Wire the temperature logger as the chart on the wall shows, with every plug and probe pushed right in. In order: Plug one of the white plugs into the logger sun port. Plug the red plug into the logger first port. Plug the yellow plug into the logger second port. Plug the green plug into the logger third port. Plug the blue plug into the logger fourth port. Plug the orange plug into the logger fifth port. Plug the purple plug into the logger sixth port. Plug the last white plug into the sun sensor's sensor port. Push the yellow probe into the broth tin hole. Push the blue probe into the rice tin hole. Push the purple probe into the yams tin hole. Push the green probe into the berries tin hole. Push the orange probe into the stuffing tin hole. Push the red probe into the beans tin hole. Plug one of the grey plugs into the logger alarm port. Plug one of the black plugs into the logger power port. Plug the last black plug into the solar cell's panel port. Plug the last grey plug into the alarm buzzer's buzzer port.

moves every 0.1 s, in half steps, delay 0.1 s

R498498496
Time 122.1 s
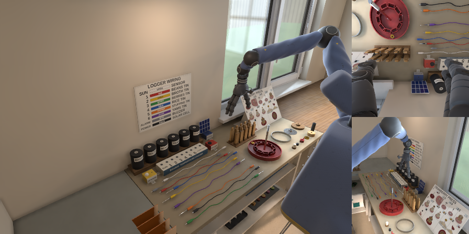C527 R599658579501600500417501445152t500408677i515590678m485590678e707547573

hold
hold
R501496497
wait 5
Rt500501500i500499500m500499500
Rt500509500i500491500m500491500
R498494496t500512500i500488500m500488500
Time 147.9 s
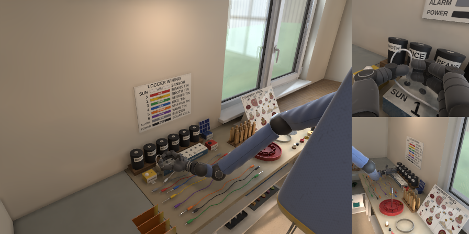C527 R471713520412507547546487588002t500486659i515510659m485511660e635645503

R499508497e492502498
R500508496
R500510496t500518488i500486492m500484491
R503512495
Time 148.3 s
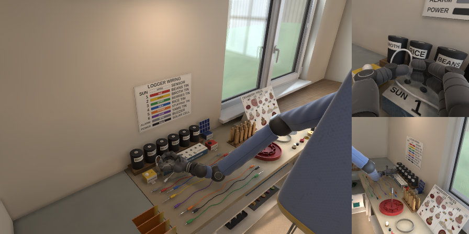C527 R471714520412507547546488588002t500486659i515510659m485511660e634646503

R505514496
R507516497
R507514497
R507514497
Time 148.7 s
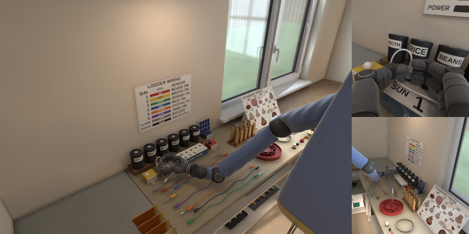C527 R471716520412506547546488588002t500486659i515510659m485511661e634647501

R508514495
R508514495
R505516496
R503516495
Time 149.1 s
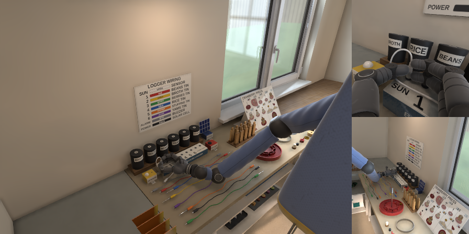C527 R471717519412507547546488588002t500486659i515510659m485511661e634648501

hold
R502510497
hold
hold
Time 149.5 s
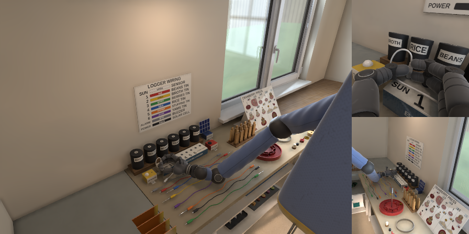C527 R471717519412507547546488588002t500486659i515510659m485511661e634648501

hold
R501504498t500517488i500488493m500486491
R499500497502500501500t500507494i500497497m500495495e497498498
R499498497t500495498i500508500m500506498e494498499
R502498497t500491500i500511501m500510499
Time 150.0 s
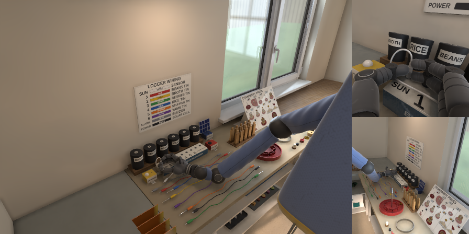C527 R471717520412506547546488588002t500486659i515511659m485512660e633648501

R512498491t500490501i500512502m500511501
R520494486i500507501m500510501
R528492484t500498500i500502500m500504500
R532492482502500497500m500501500e523494512
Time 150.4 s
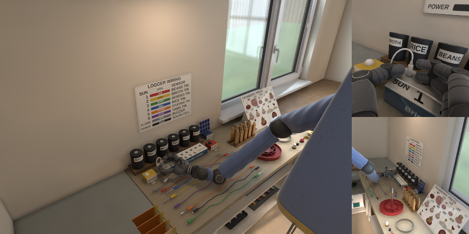C527 R474717518412506547546488588023t500476659i515522660m485523660e637648502

R532492477510498483500m500498500e525474529
R530490478522494467500e522452546
R528488477538490453500e513430559
R526484476548484443500e503414565
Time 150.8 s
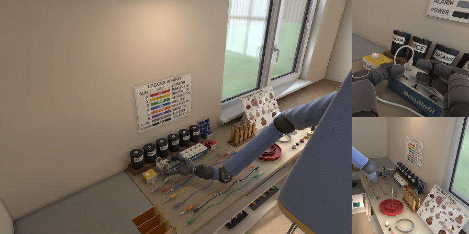C527 R481716514413516546540470586022t500477658i515522660m485522660e641638511

R523482474554478437500e491400565
R519478472558474435500e479388562
R513474471560468436500e466382557
R505470468557464436500e461378549
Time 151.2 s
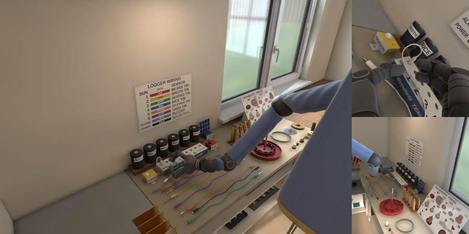C527 R487713508417536543503426567022t500477658i515522660m485522660e637616523

R495468469554460437500e453378539
R488468469554456437500e446380528
R483470466552450438500e437388516
R483474466549448438500e425390504
